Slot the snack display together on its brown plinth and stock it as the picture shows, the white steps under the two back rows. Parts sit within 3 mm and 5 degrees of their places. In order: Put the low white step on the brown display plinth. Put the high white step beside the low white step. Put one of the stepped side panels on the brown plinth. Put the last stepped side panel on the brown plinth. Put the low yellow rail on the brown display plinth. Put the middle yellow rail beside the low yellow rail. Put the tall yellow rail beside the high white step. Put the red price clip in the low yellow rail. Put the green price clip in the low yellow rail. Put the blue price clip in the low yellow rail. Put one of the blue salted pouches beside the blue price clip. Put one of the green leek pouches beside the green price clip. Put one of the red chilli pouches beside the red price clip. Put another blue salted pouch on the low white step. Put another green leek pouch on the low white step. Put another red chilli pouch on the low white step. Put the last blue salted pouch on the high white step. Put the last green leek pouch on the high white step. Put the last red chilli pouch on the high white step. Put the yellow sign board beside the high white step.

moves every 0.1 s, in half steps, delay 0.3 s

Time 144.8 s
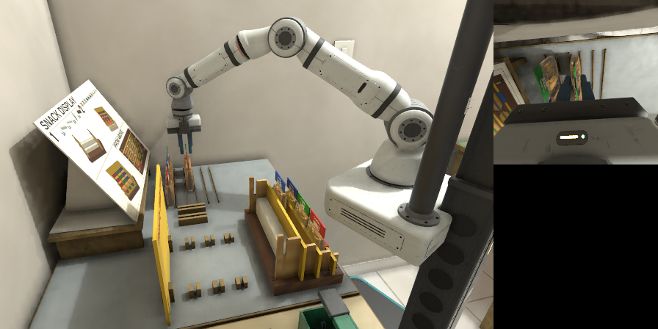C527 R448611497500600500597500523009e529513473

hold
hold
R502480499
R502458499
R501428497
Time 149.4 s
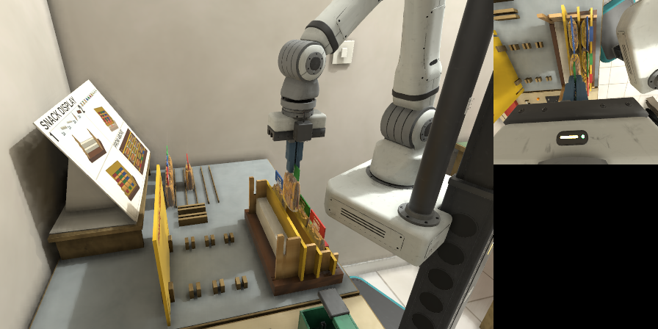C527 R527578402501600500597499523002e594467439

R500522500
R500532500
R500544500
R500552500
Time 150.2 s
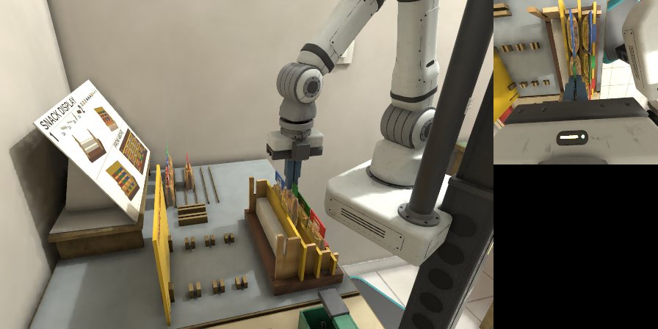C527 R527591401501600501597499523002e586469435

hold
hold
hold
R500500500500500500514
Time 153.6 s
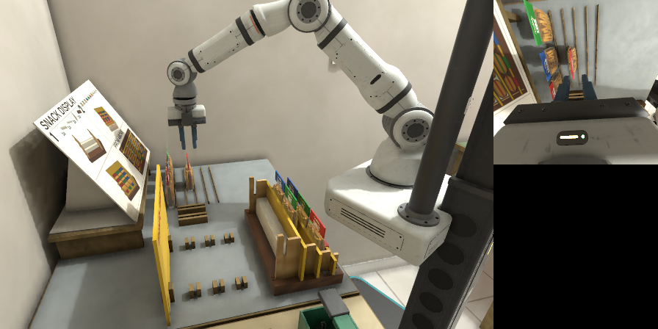C527 R454597475501600499597499523023e536500461

hold
hold
R500516500
R500534500
R500548500
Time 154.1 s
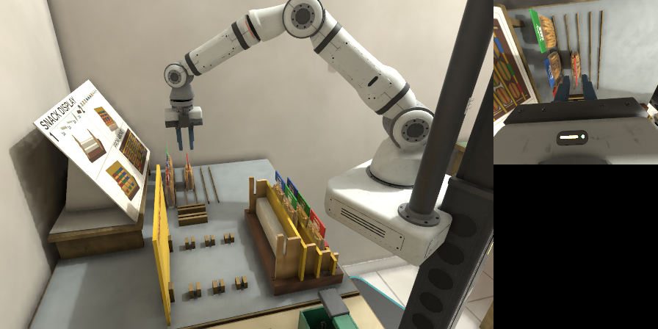C527 R453598476501600499597499523023e536501462

R500546500
R502540499
R500532500
R500518500
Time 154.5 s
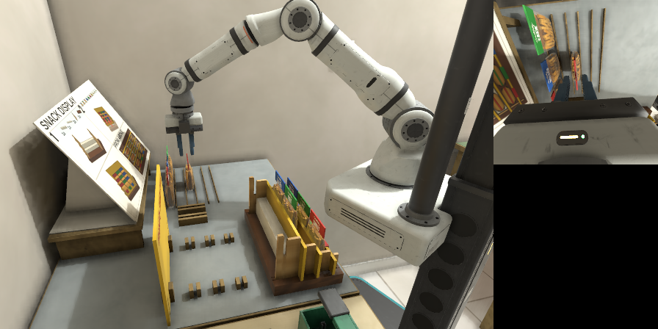C527 R453605476501600499597499523023e533504462

hold
hold
R500500500500500500477
hold
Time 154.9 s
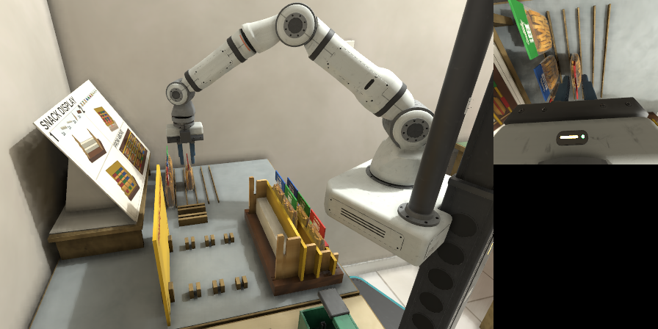C527 R453610476501600499597499523023e532506462

hold
hold
hold
hold
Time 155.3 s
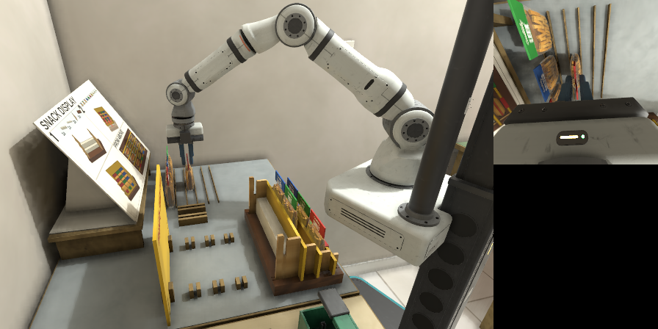C527 R453610476501600499597499523005e532506462

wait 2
R505480496
R510460489
R527444467
R545440445
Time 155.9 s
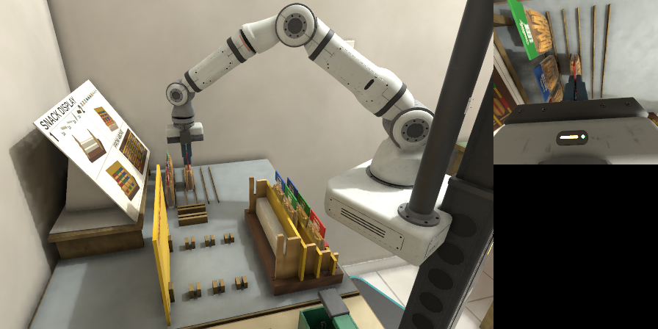C527 R453610476501600499597499523002e532505462

R560440430
R565444423
R564448421
R566448420
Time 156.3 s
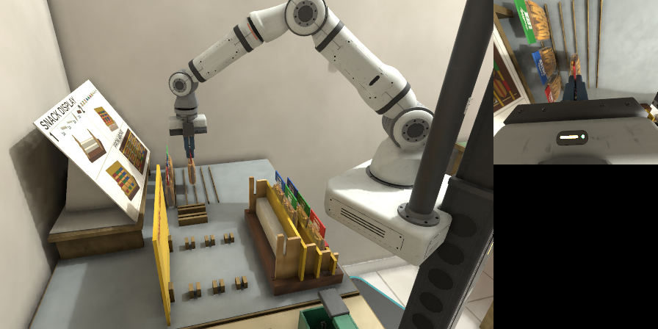C527 R458601470500600500597500523002e538497459

R567446422
R567446422
R566448420
R566448420
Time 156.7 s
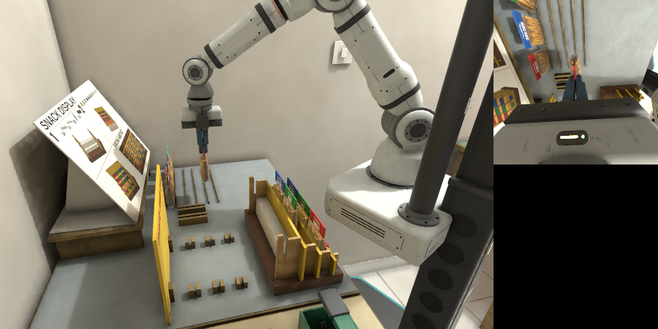C527 R473588452500600500597500523002e555482449

R566446420
R566446420
R566448420
R566448420
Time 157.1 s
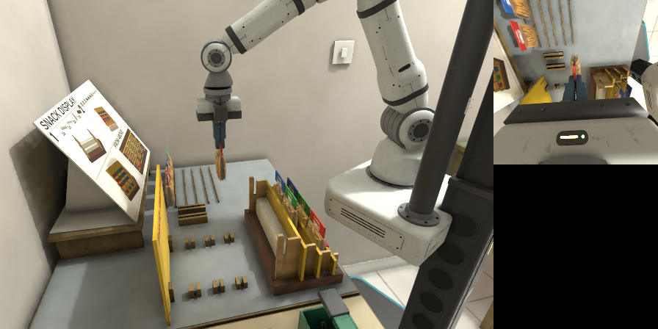C527 R485579438500600500597500523002e566476445

R566446420
R566446420
R566448420
R566448420
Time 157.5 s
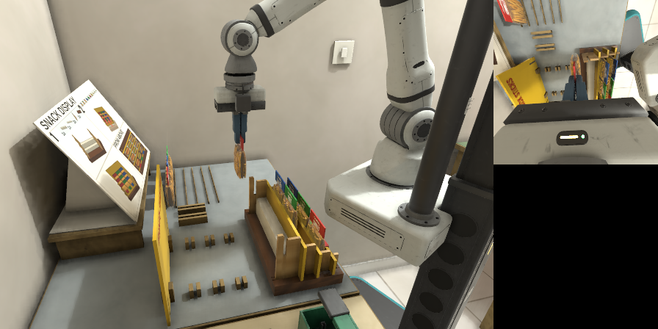C527 R499568421500600500597500523002e580470441

R566448420
R566450420
R566472420
R562502422
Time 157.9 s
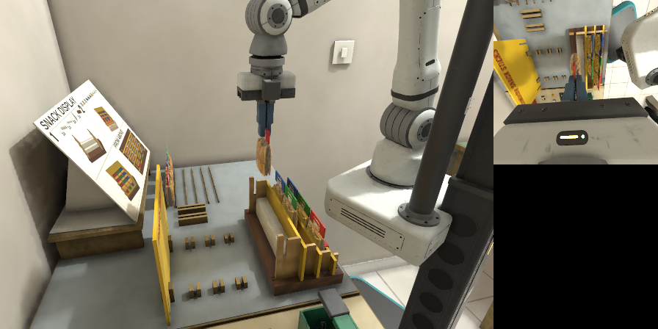C527 R514556403500600500597500523002e595467440

R549548439
R531584459
R517604479
R508600489
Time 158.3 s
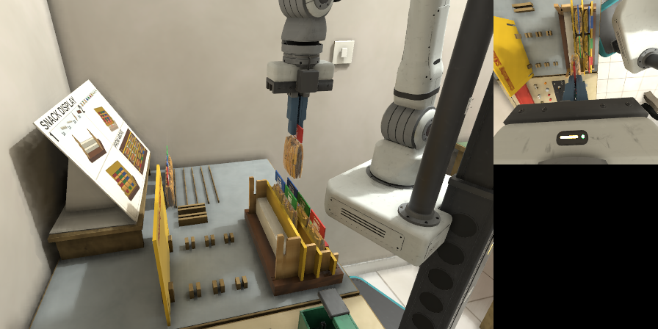C527 R528553387500600501597499523002e598467439

R505578496
R501552497
R500526500
hold
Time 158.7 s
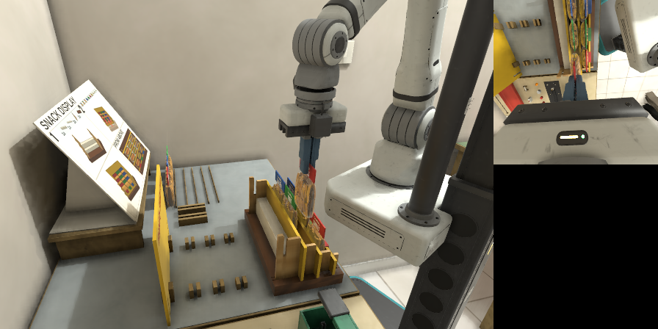C527 R531573383501600500597499523002e592468433

hold
hold
R500506500
R500512500
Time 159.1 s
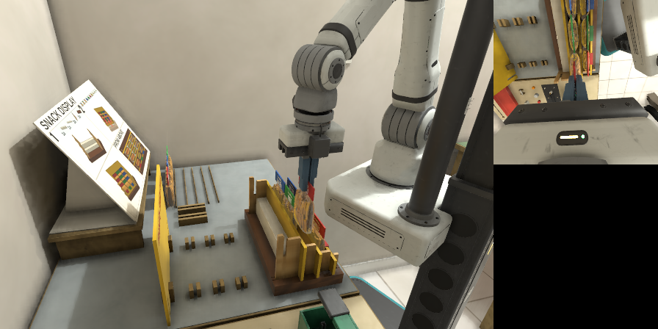C527 R531578383501600500597499523002e591469432

R499520498
R499528498
R500538500
R500546500
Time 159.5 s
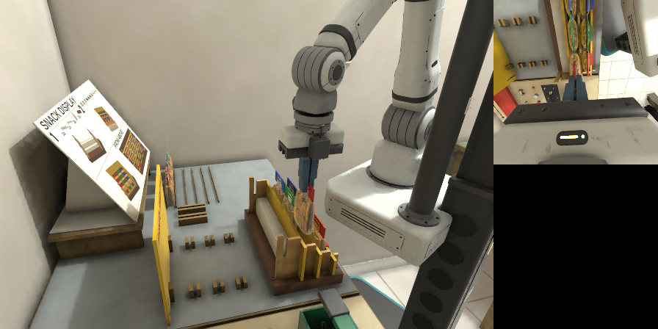C527 R531579383501600500597499523002e590469431

R501552502
R500552500
R500542500
R500532500
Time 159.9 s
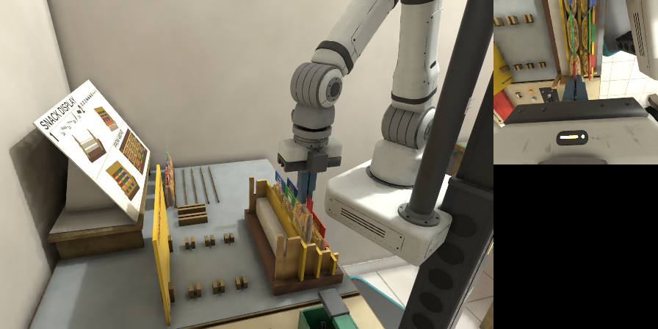C527 R531588383501600500597499523002e586471428

R501518502
hold
R500500500
hold
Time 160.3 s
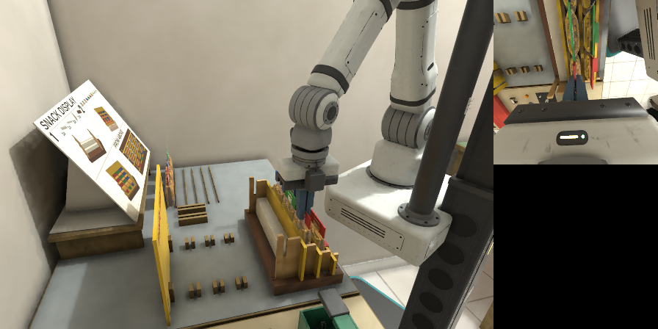C527 R531596383501600500597499523002e582473425

R500500500500502500514
R500500500500502500511
R500500500500500500500
hold
hold
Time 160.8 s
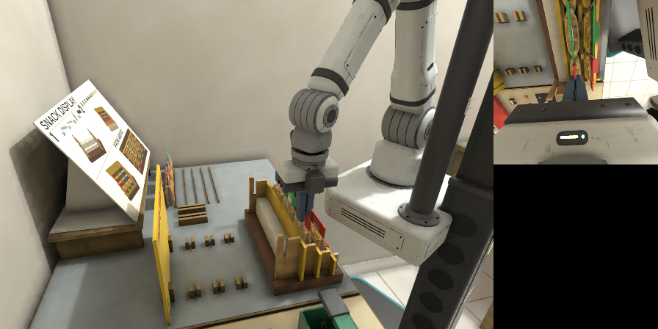C527 R531596383501600500598499522002e582473425

hold
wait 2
R500480500
R497460504
R479450521
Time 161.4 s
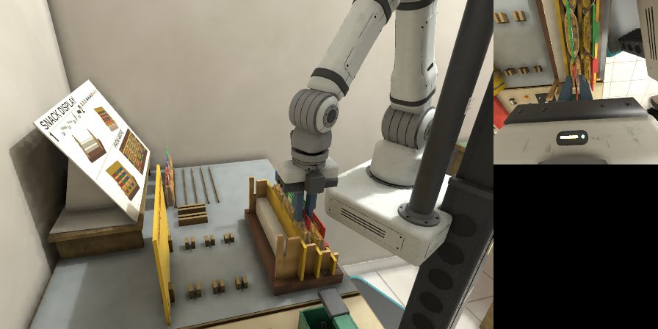C527 R531596383501600500597499522013e582473425

R456458543
R432472563
R421486575500500500505
R416496580
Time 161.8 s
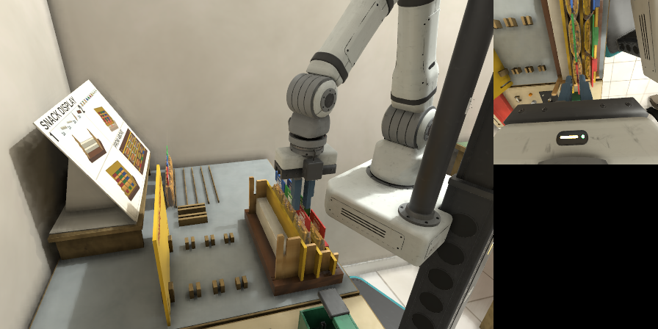C527 R527588387501600500597499523013e585471430

R417502581501500502503
R415504582
R415506582
R414506581502500499500
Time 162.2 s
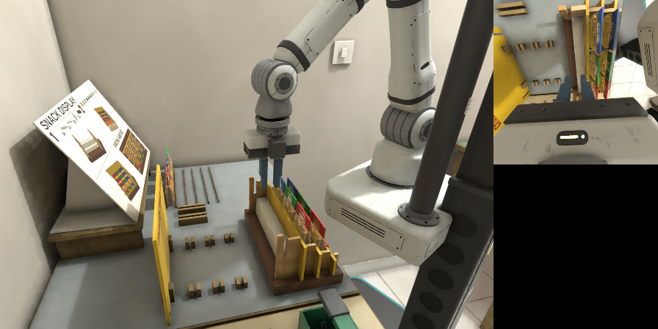C527 R510586403501600499597499522018e578472434

R416508580
R416510580
R417510581501500502503
R417510581
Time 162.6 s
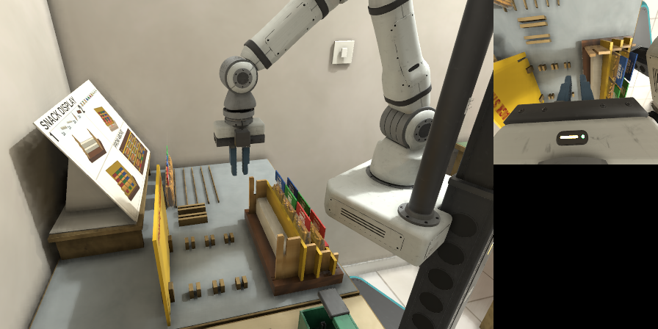C527 R493587419501600499597499522016e567476438

R417510581501500502505
R416512580
R418512579
R418512579
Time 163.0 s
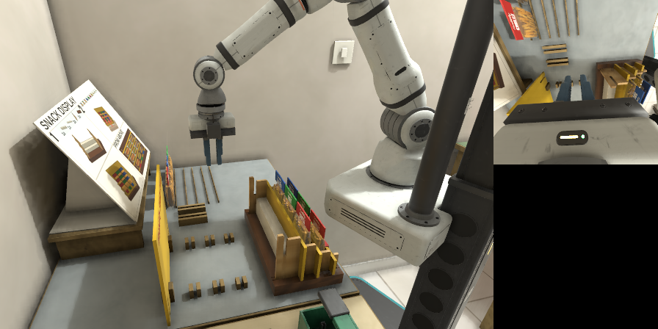C527 R478589434501600499597499522021e557481442

R418512579
R416514580
R418514579500498500505
R422516574
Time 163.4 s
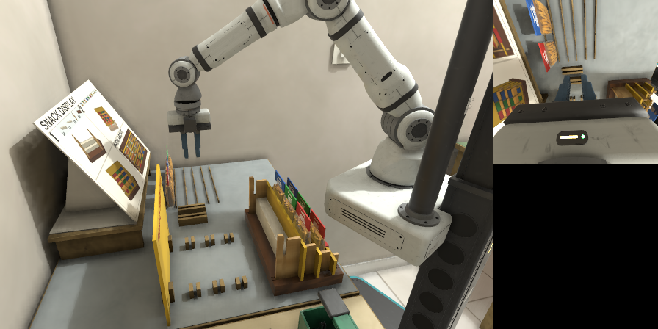C527 R458592452501600499597499523021e541493450

R429518569503500501500
R447520552503500501497
R465518534501500502500
R485510514
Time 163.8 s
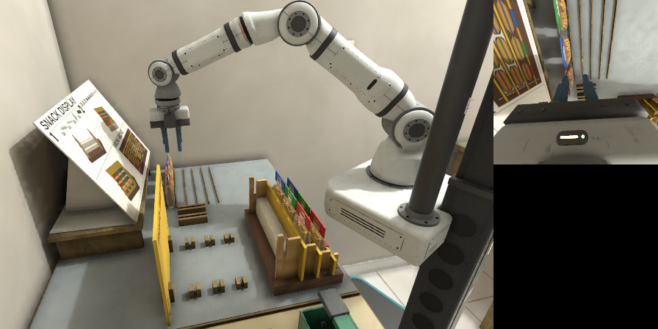C527 R442595468501600499597499523026e529508458

hold
hold
R500498500
hold
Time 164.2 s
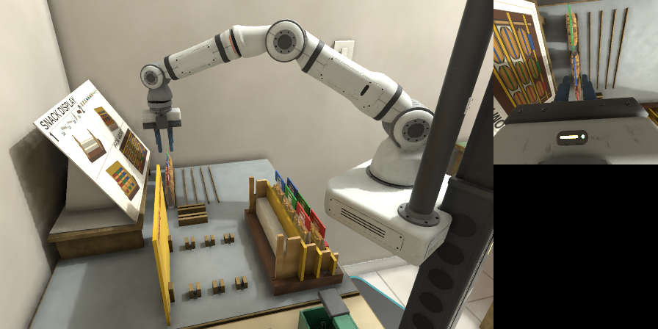C527 R437598473501600499597499523023e525514460

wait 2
R500518500
R500536500500502500500
R500548500
R500546500
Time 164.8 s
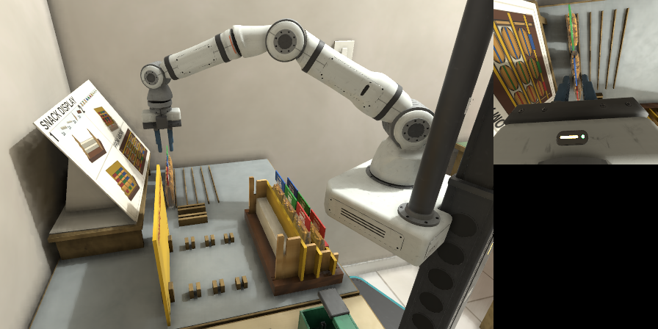C527 R437598473500600500597500523023e525515460

R500542500
R500532500
R500518500
hold
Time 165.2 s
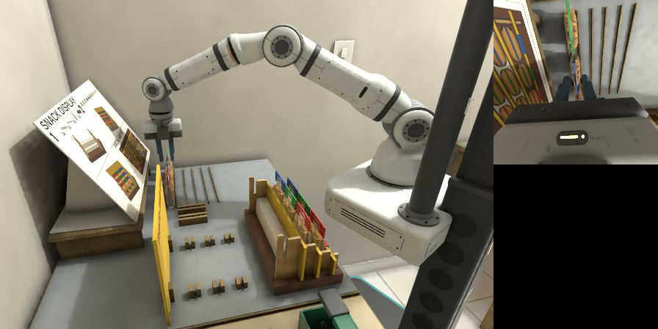C527 R437608473501600500597499522023e523518461

hold
R500500500500500500477
hold
hold
hold
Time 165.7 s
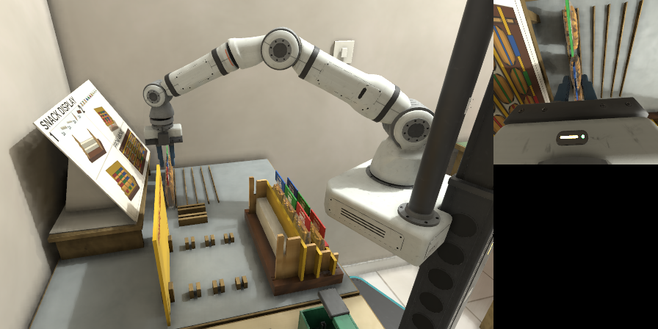C527 R437610473501600500597499522023e523519461

hold
hold
hold
hold
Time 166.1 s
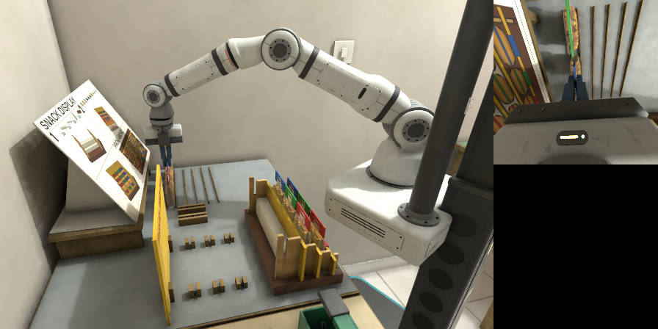C527 R437611473501600500597499522003e523519461

R500480500
R502456499
R502428499
R504408498
R506396495
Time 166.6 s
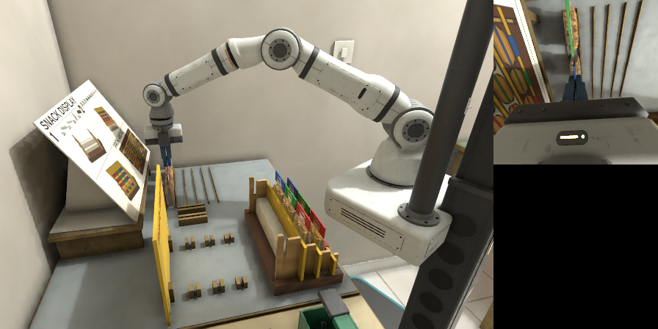C527 R437610473501600500597499522002e523519461

R515392489
R525394482
R538404473
R559434456
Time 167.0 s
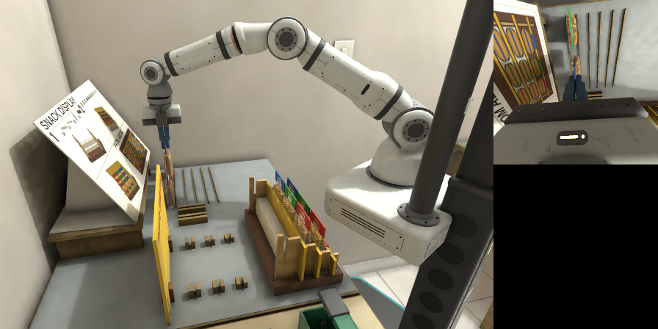C527 R438589472500600500597500523002e528509459

R579462443
R589482436
R591488435
R589490436
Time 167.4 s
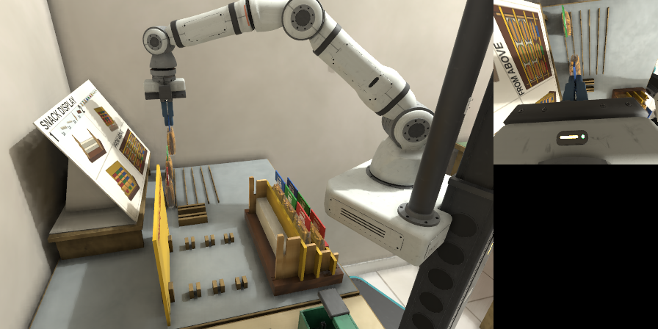C527 R447573465500600500597500523002e540495455

R589490436
R589490436
R591490435
R591490435
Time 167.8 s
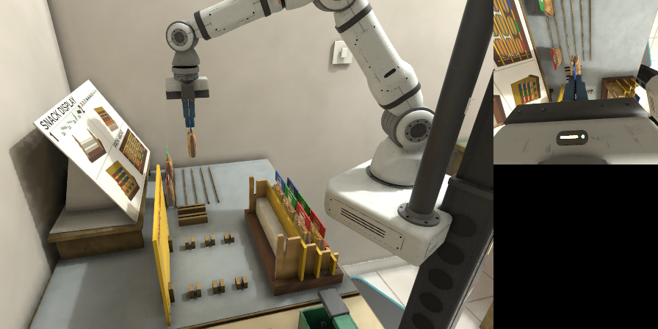C527 R466570452500600500597500522002e556481449

R591488435
R589488436
R589490436
R589494436
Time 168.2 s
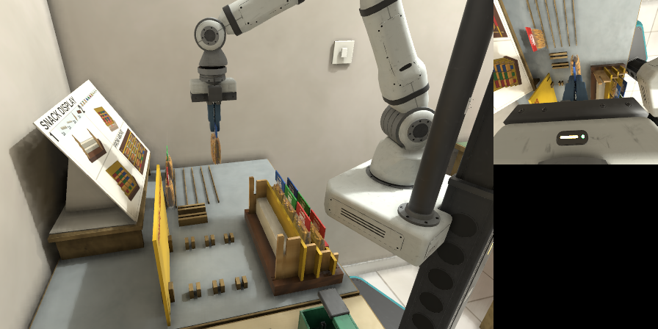C527 R483569440500600500597500522002e568475446

R587500437
R574524447
R556550460
R529556477
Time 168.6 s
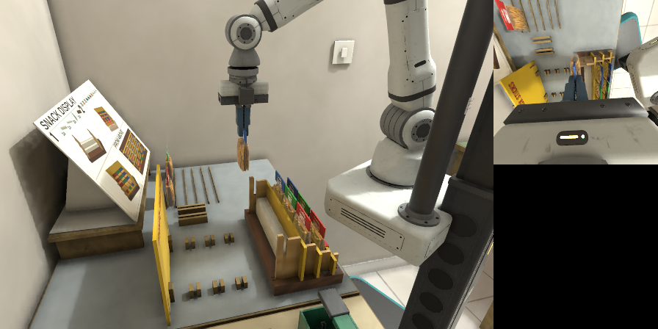C527 R504567425500600500597500522002e587468443

R511544490
R502524499
R500508500
hold
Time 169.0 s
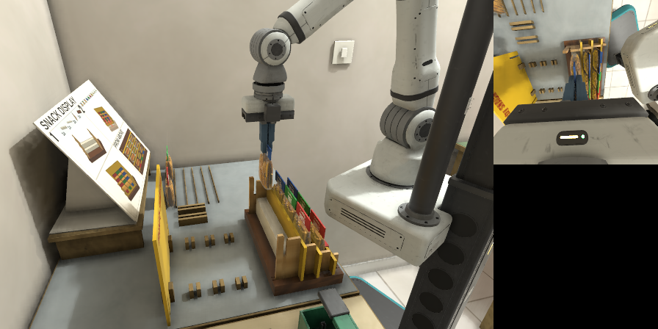C527 R514576418501600500597499522002e588468441

hold
hold
R500506500
R500512500
R500520500
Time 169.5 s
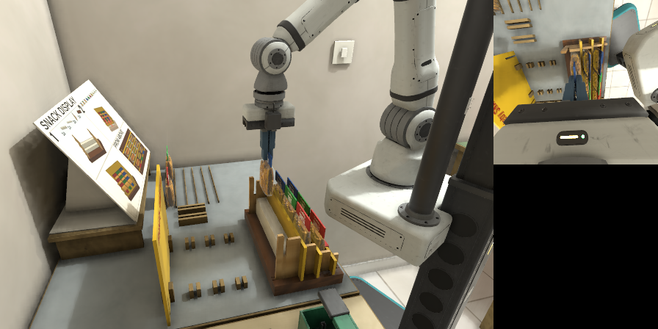C527 R514578418501600500597499522002e587468441

R500524500
R500536500
R500544500
R500542500
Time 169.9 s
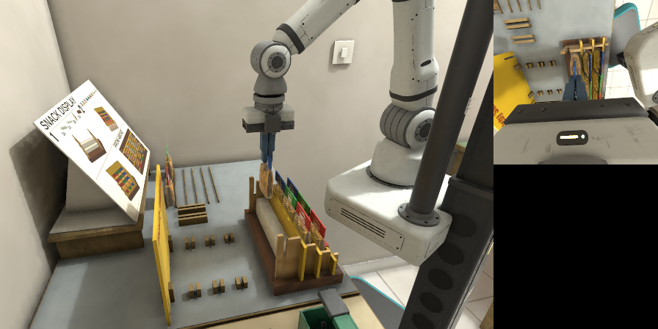C527 R514581418501600500597499522002e585469441

R503530501
R503516501
hold
hold
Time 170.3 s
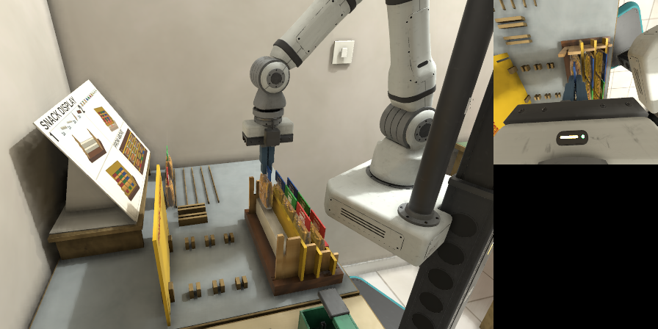C527 R514588418501600500597499522002e581470439

R500500500500500500515
R500500500500500500511
hold
hold
hold
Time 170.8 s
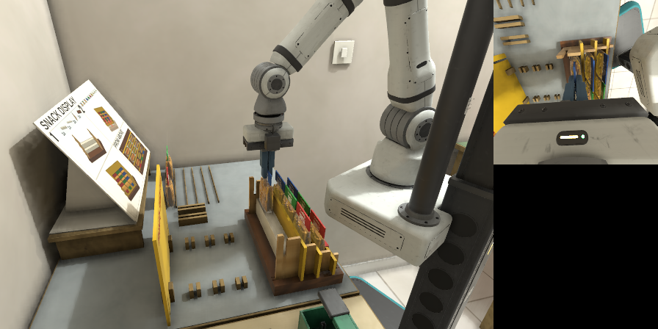C527 R514590418501600500597499522002e580471439

hold
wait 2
R500482500
R495462503
R480452518
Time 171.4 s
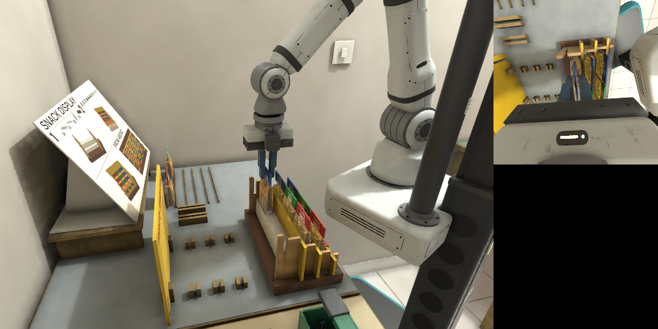C527 R514590418501600500597499522013e580471439

R460458537
R439476558
R424492569500500500505
R419504576
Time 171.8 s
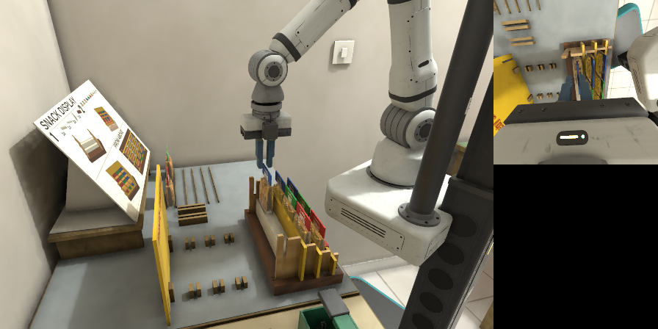C527 R511583420501600500597499522013e583470440

R419508576501500502504
R421510575
R421512575
R418514574
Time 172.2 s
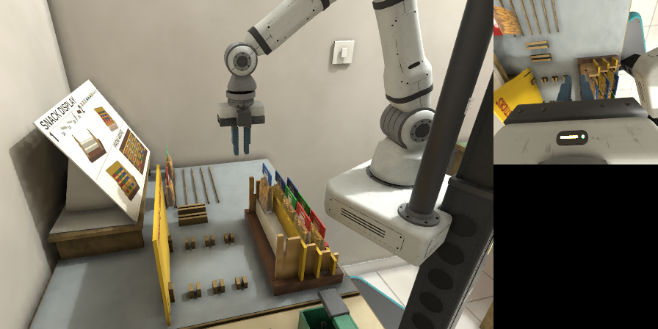C527 R494582436501600499597499522017e571473445

R418516574
R418516574502500499505
R421518575502498499503
R421518575
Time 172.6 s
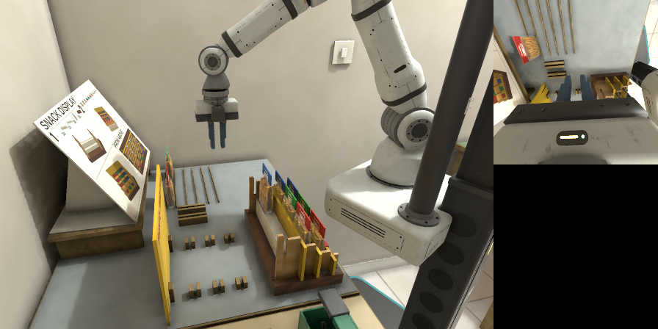C527 R477584451501600499597500522017e558481450

R421518575501500502500
R420518573
R420520573501500502503
R420520573
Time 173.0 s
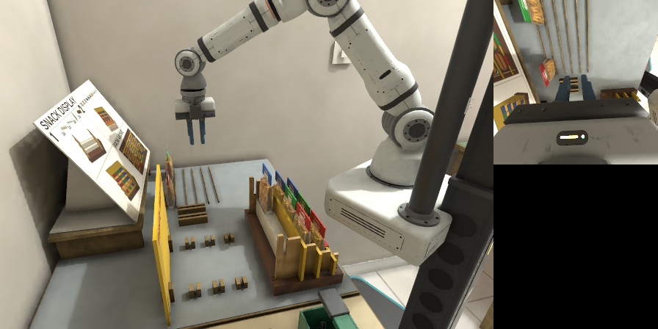C527 R462587465502600500597499523020e547489455

R422522573
R426524568
R433524560
R451522545
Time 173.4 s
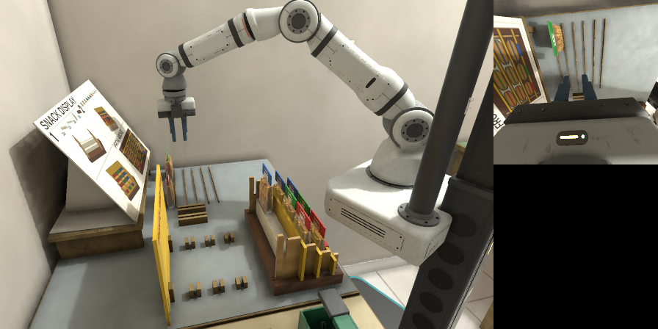C527 R444592482501600500597499523023e530508465

R468520531
R485512514
hold
hold
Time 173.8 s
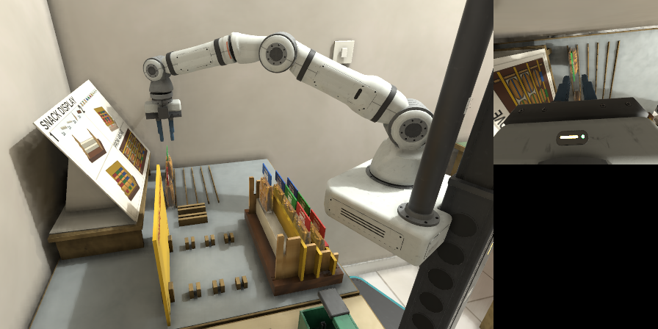C527 R433597492501600500597499523023e522525470

hold
R500518500
R501536502
R501548502
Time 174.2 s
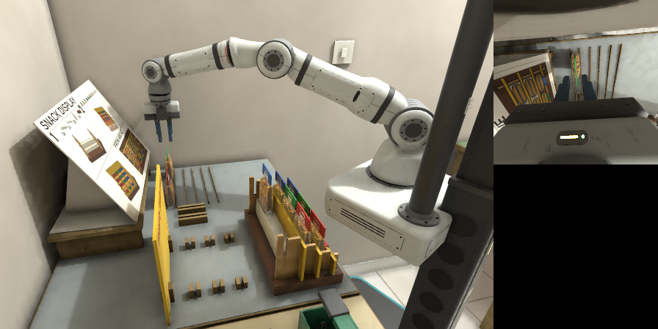C527 R432597493501600500597499523023e521527471

R500546500
R500540500
R500532500
R500518500
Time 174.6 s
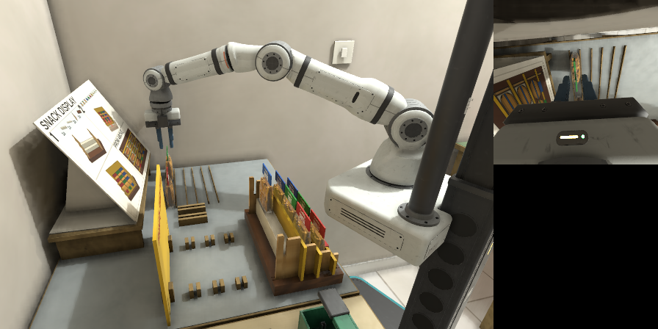C527 R432606493501600500597499523023e520529471

hold
hold
R502498499500502500477
hold
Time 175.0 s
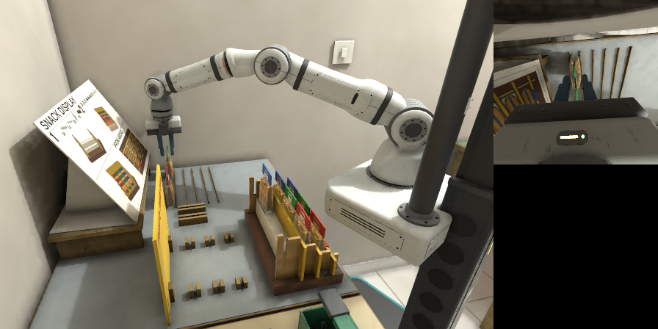C527 R432611493501600500597499523023e519531471

R500500500
hold
hold
hold
